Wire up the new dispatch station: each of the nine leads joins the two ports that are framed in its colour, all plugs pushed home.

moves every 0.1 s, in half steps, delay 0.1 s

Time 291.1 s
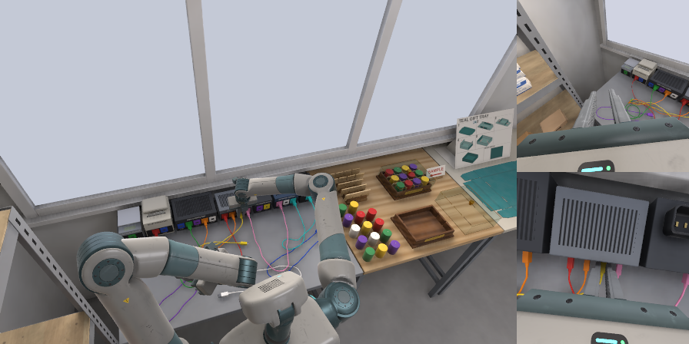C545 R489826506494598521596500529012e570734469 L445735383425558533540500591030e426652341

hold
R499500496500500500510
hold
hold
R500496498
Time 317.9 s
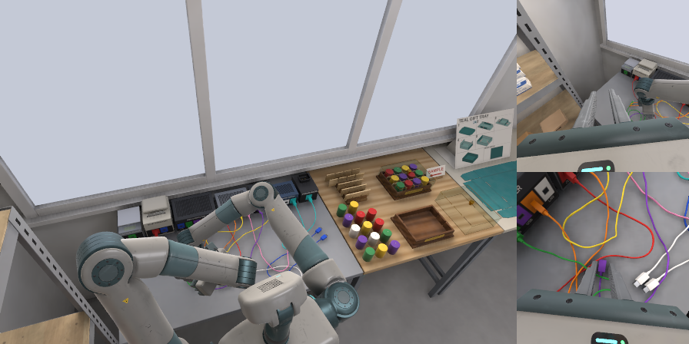C545 R457832447523594525574500433028e514730453 L445735383425558533540500591030e427652340

hold
hold
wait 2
R500498498500500500472
hold
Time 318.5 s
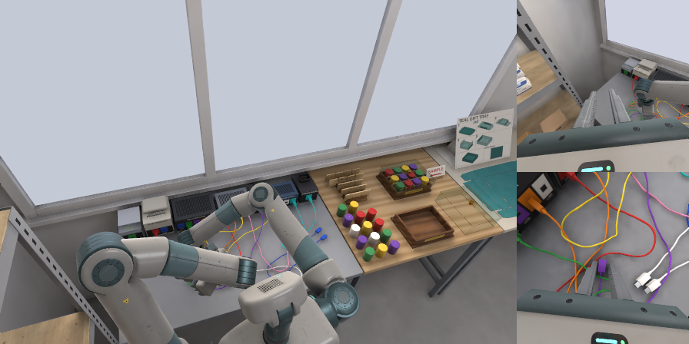C545 R457833447523594525574500433028e514731453 L445735383425558533541500591030e427652340

hold
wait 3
R493496491
R485490481
R480464476
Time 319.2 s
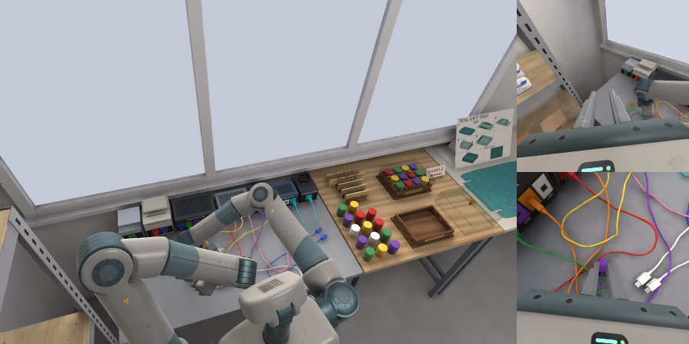C545 R457833447523594525574499433017e513731452 L445735383425558533541500591030e427652340

R481434481
R485412493
R491406507
R493424515
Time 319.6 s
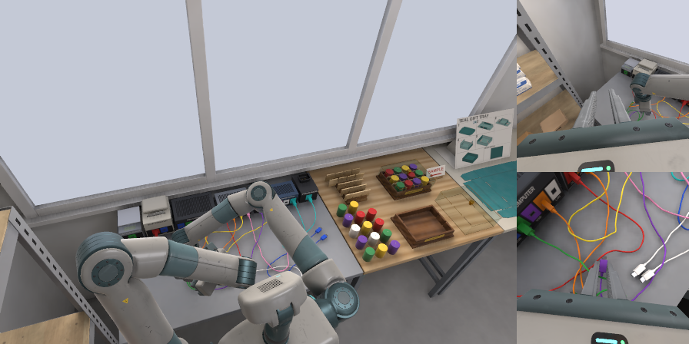C545 R453823444523594525574500433017e512725450 L445735382425558533540500591030e427652340

R495448515
R496474510
R499488504
hold
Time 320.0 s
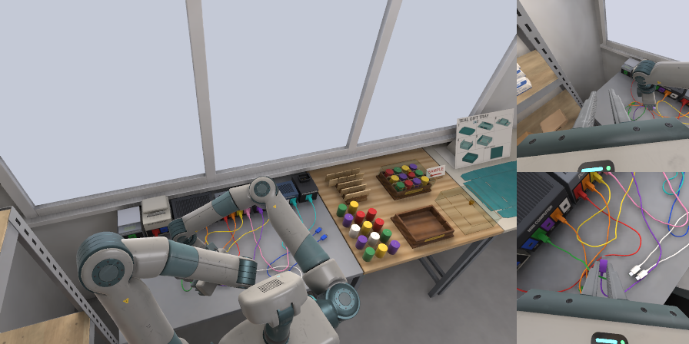C545 R452813446523594525574499433017e513720450 L445735383425558533541500591030e427652340

hold
hold
hold
hold
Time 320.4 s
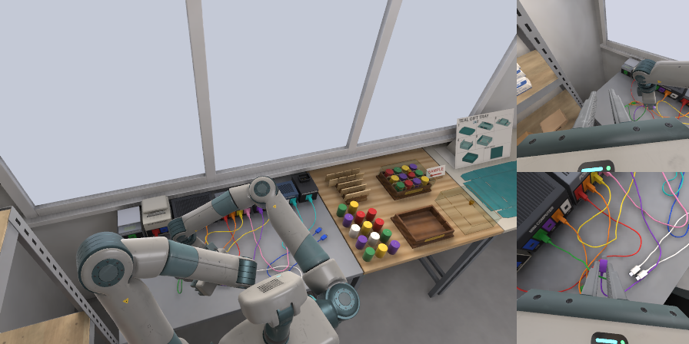C545 R452812446523594525574500433017e513719450 L445735383425558533541500591030e427652340

hold
hold
hold
hold
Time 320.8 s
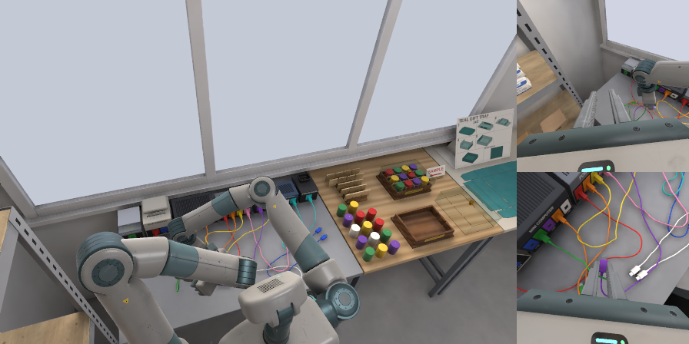C545 R452812447523594525574499433017e513719450 L445735383425558533541500591030e427652340

hold
hold
R498498510502492500500
R494498523502480500500
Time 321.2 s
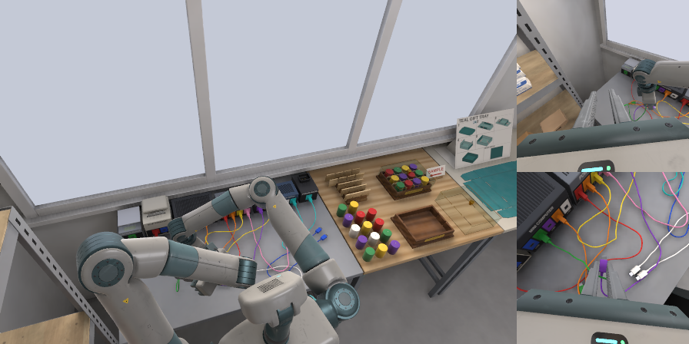C545 R452812447523594525574500433017e513719450 L445735383425558533541500591030e427652340

R486498548500458500500
R480498570500438502500e526502516
R474500585500424502500
R472500595502418502500
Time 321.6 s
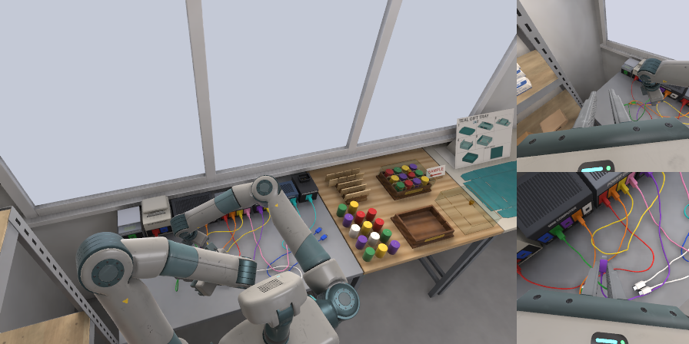C545 R449813456515594530590500457017e516720451 L445735383425558533541500591030e427652340

R472506597502414500500
R472516595502416500500
R473532589502426500500
R477548579502440502500
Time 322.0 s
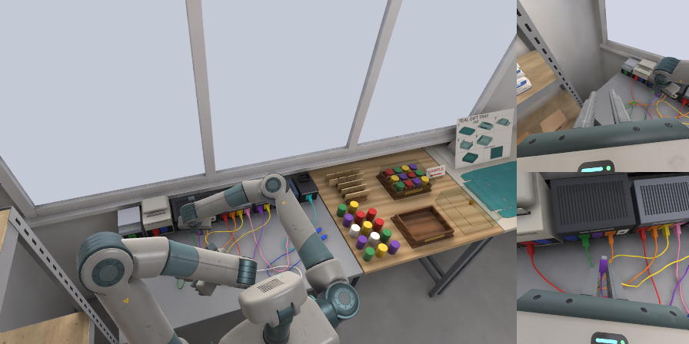C545 R443815473498594534600500508017e524723456 L445735383425558533541500591030e427652340

R484550560502462502500
R489546541
R494530521
R496518510
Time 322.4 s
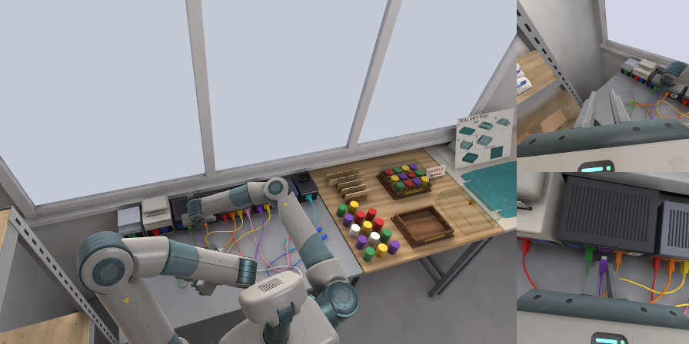C545 R440824484489594533596500529017e527731460 L445735383425558533541500591030e427652340

R499506504
R500502500
hold
hold
hold
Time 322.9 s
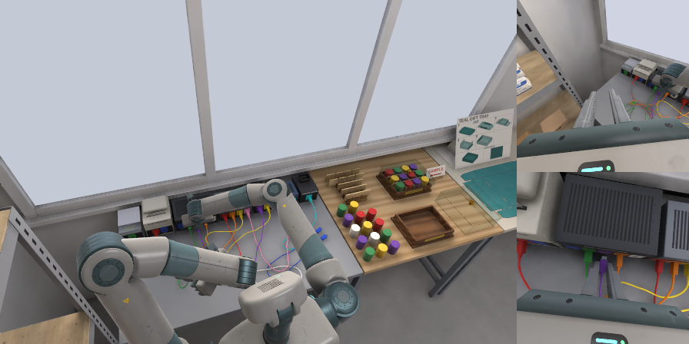C545 R439826485489594533596501529017e527734460 L445735383425558533541500591030e427652340

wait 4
R500496502
R499496508502498498500
R496496512
R496498513
R495498517
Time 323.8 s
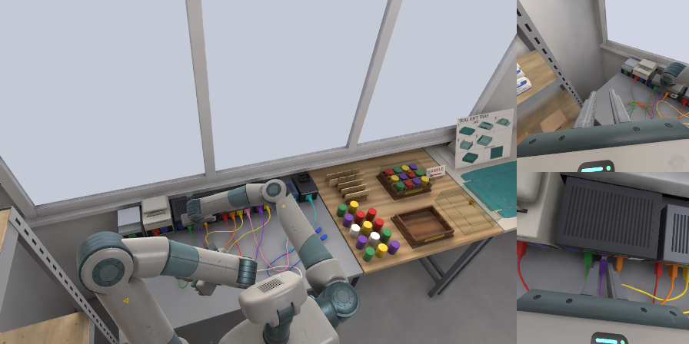C545 R439825487490594534595500530017e526734460 L445735383425558533541500591030e427652340

R495498519
R494496521
R494498525
R494498525504500503500
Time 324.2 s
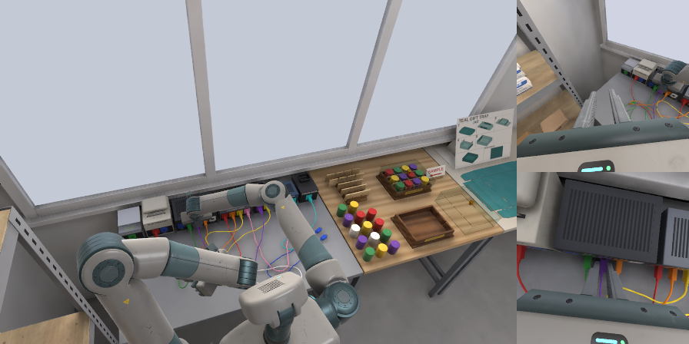C545 R438825489491594532595499530017e524735459 L446735382425557533541499591030e427652340

R494498523
R494498521
R495498519
R498498512
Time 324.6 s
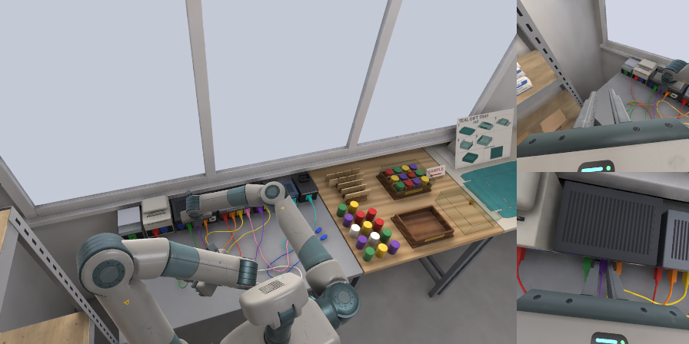C545 R438825490491594532595499530017e524736459 L446735382425557533541499591030e427652341

R499498504
R500498498
R501498496
hold
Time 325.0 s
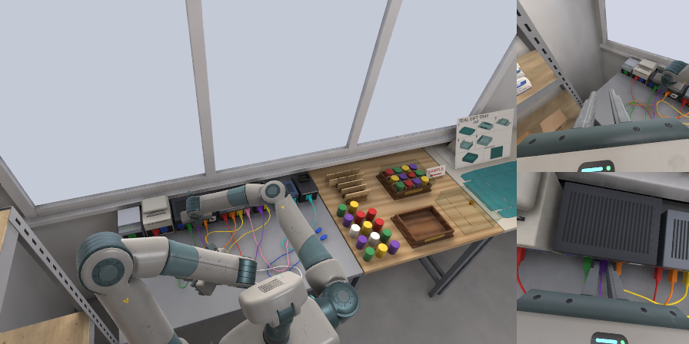C545 R438825490490594533595500530017e525735459 L445735383425558533540500591030e427652341

R501498496
hold
hold
R501496496500500500510
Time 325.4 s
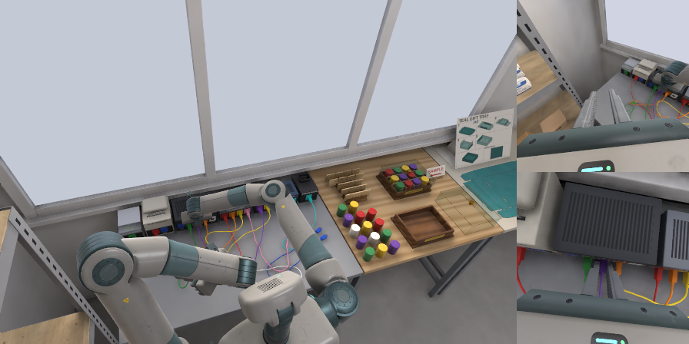C545 R438825490490593534595500530017e525735460 L445735383425558533541500591030e427652341

hold
hold
R502498498
R502496498
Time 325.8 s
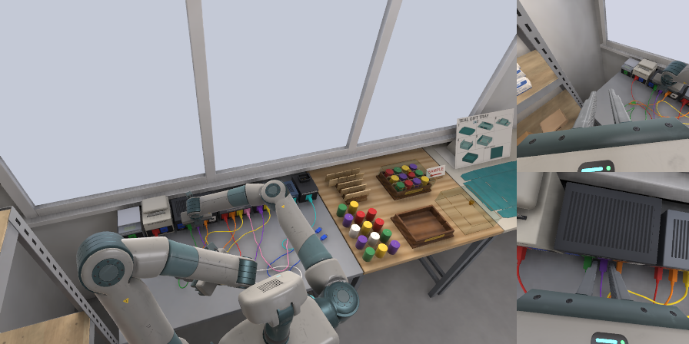C545 R438825489490594534595500530027e525735459 L445735383425558533540500591030e427652340

R503482494
R508464489500500500503
R531440485e530454505
R559426487e557440511
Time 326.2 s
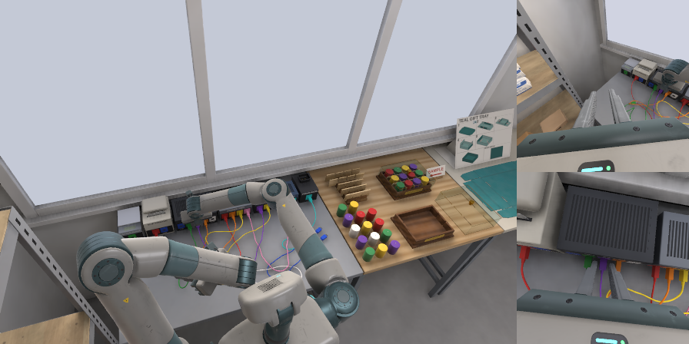C545 R438821488489594534595500530030e526733459 L445735383425558533541500591030e427652340

R596440506
R622466522
R638490535498502500500
R641498540
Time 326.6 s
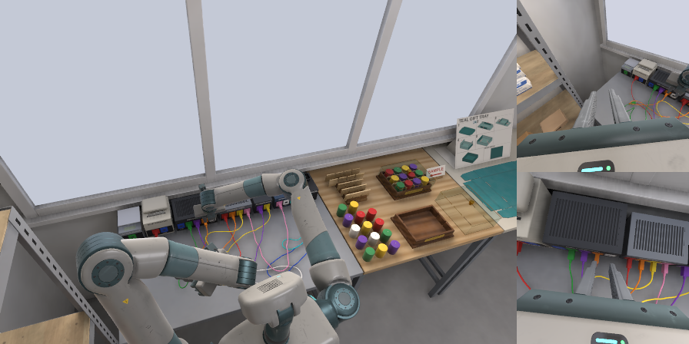C545 R456812490489593534595500530030e541723463 L445735382425558533541499591030e427652340

R641498540e630492513
R641498540
R642498538
R640498537
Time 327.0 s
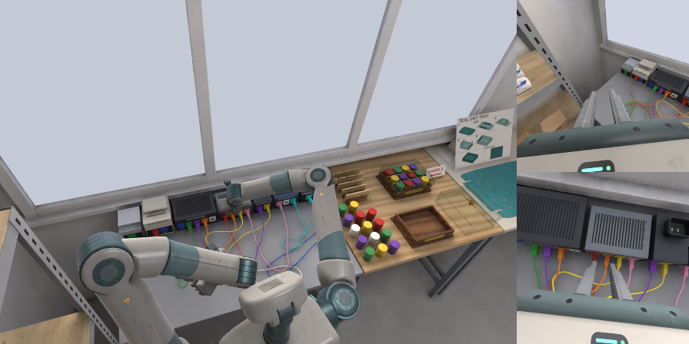C545 R481812498489593534596500530030e566721466 L445735383425558533541500591030e427652340

R640500537
R640502537e621510482
R636510535e613512476
R625516531
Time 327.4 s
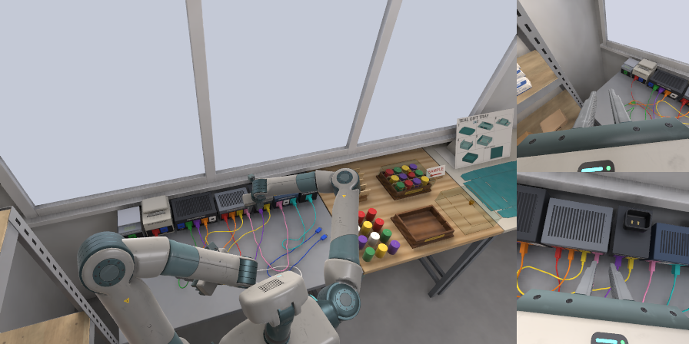C545 R507813506489594534596500530030e590723465 L446735383425557533541500591030e427652340

R595518524
R564516515498500498500
R532510505
hold
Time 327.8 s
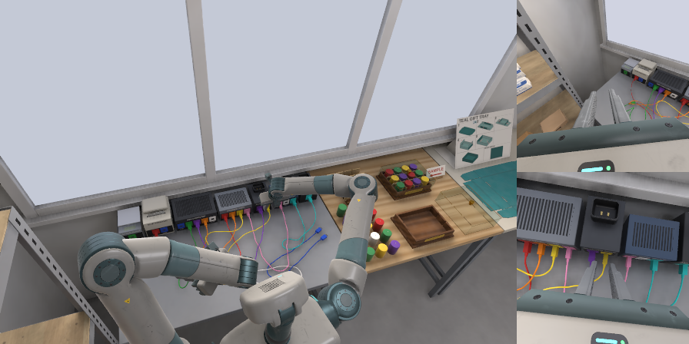C545 R524816511490594533596500530030e606726461 L446735383425557533541500591030e427652340

hold
hold
hold
hold
hold
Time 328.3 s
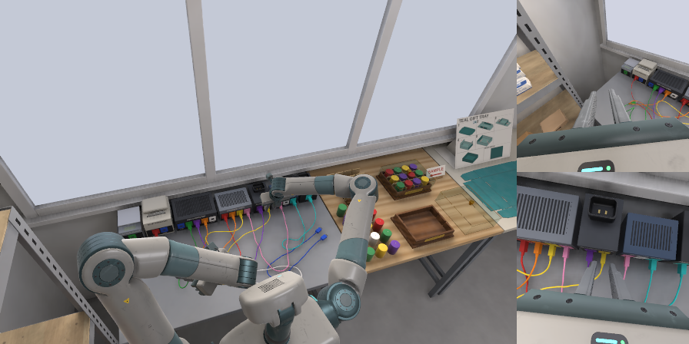C545 R524817511490594533596500530030e607727461 L446735383425557533541500591030e427652340

hold
hold
R498496498
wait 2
R495500507500500500491
R493504517
R490520523
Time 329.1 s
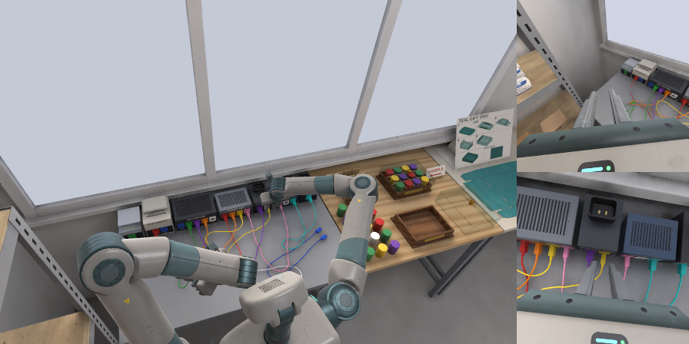C545 R524817511490594533596500530021e607727461 L446735383425557533541500591030e427652340

R492534523
R493540515
R497534506
R498522500
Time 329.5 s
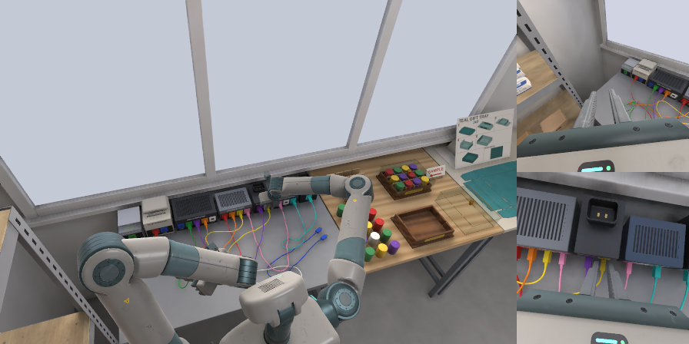C545 R523822515490594532596500530021e603730463 L445735383425557533541500591030e427652340

R500512498
hold
hold
hold
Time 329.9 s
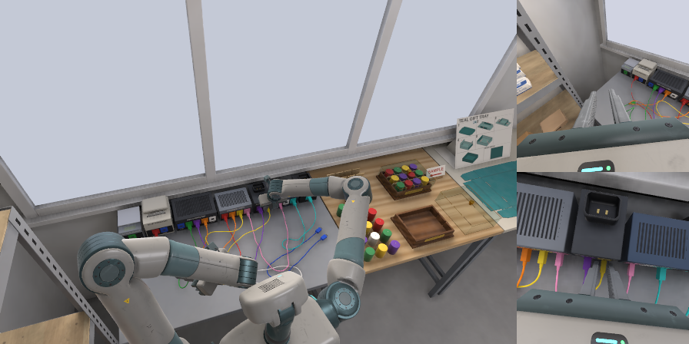C545 R523826516490594533596500530021e603732463 L446735383425557533541500591030e427652340

R498498498500500500479
hold
hold
R499496496
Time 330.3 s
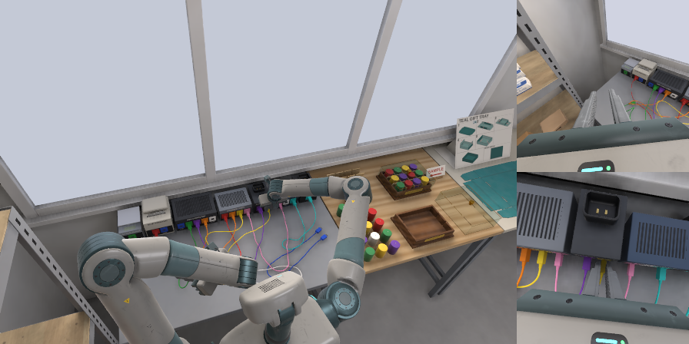C545 R523826516490594533596500529012e603732463 L446735383425557533541500591030e427652340

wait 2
R499496494
R499496492
R500496486
R503496480500500502500
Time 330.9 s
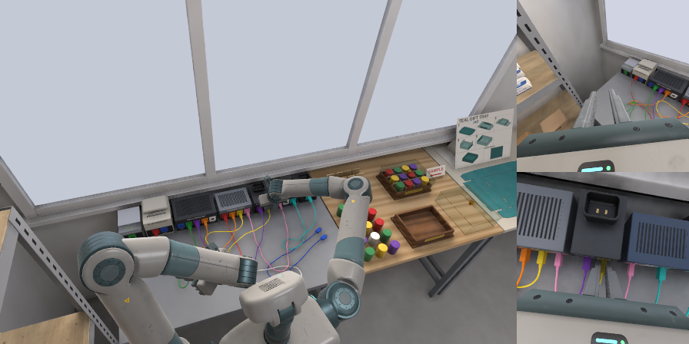C545 R523826516490594533596500529012e603732463 L446735383425557533541500591030e427652340

R505496472
R505496468e507494497
R505496470
hold
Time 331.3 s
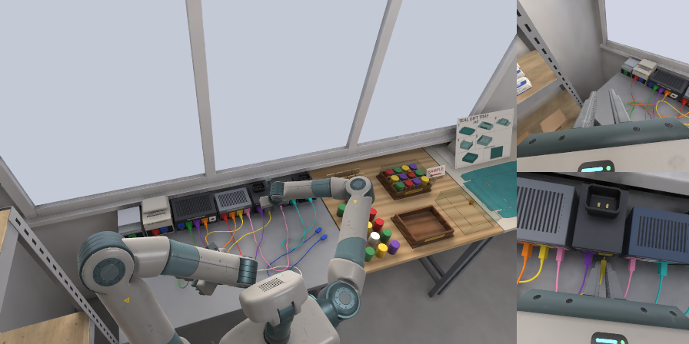C545 R524825512489594533596501529012e605731462 L446735383425557533540500591030e427652340

R501500494
R500500498
hold
hold
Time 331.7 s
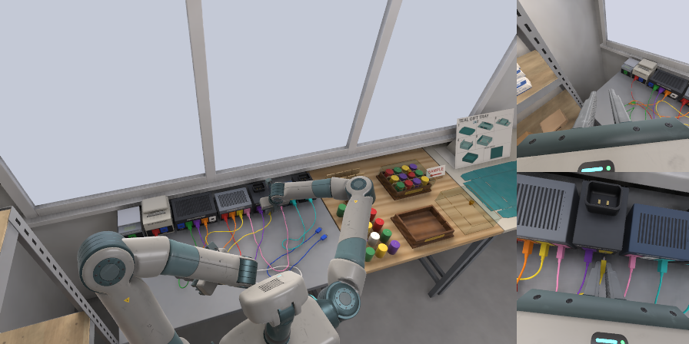C545 R524826511489594533596501529012e605731462 L445735383425558533540500591030e427652341

hold
R500496502500500498500
R499496508
R498498514
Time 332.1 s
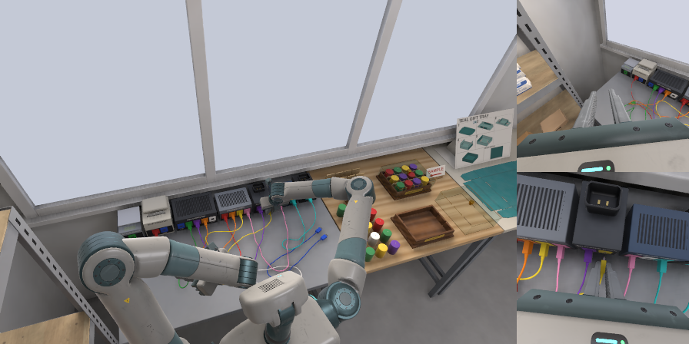C545 R524825512490594533596500529012e605731462 L446735383425557533541500591030e427652340

R495498515
R495498517
R493496519
R492496521
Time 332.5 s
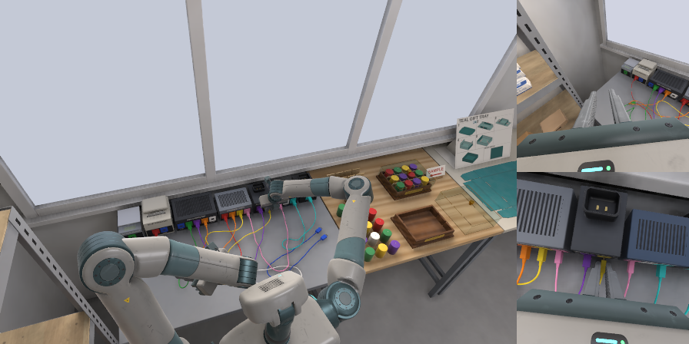C545 R523826515490594532596500529012e603731463 L446735383425557533541500591030e427652341

R492496525
R493496527
R493496527506500501500
hold
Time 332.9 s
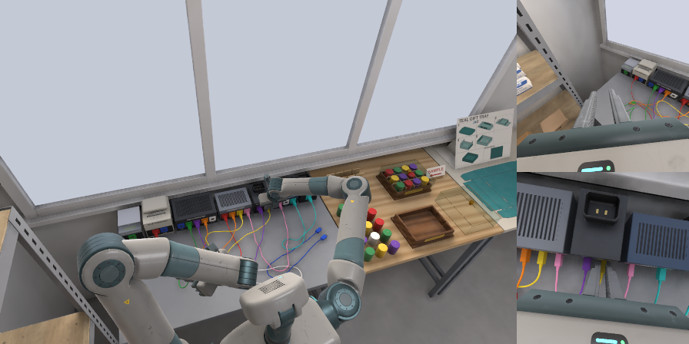C545 R523826516491595530596500530012e601731463 L446735382425557533541500591030e427652341

R495496519
R498496510
R500496502
R501496496
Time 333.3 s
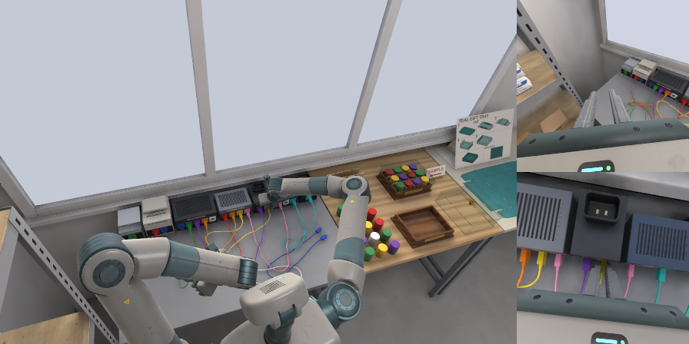C545 R523826516491595531596500530012e601731464 L446735382425557533541500591030e427652341

R501496494
R501496494
hold
hold
